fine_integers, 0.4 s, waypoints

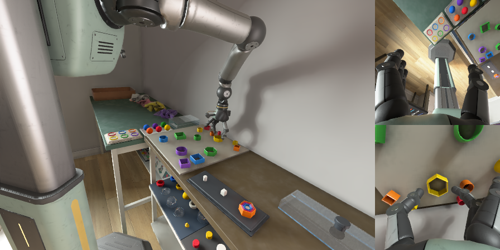R 518 -442 51, 2 1 -100, 77 64 2, 57, tips 0 -38 145, 23 102 129, 0 37 147, -23 99 133. L 394 115 441, 0 0 -100, 0 -100 0, 126, tips 0 76 145, 23 -74 147, 0 -74 147, -23 -74 147. Camera -372 -467 435, 91 21 -36, 24 -97 4
51809,-44181,5070,13245,28342,269,5723,0,-3829,14499,2303,10245,12925,0,3665,14651,-2303,9877,13253,39431,11487,44092,-31405,-15,35,12610,0,7573,14487,2303,-7402,14656,0,-7403,14656,-2303,-7403,14656

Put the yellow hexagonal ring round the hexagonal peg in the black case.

51893,-44093,2933,13240,28338,227,5809,0,-3861,14500,2303,10227,12944,0,3673,14654,-2303,10272,12858,39459,11505,44085,-31419,-44,37,12610,0,7573,14486,2303,-7402,14656,0,-7403,14656,-2303,-7403,14656
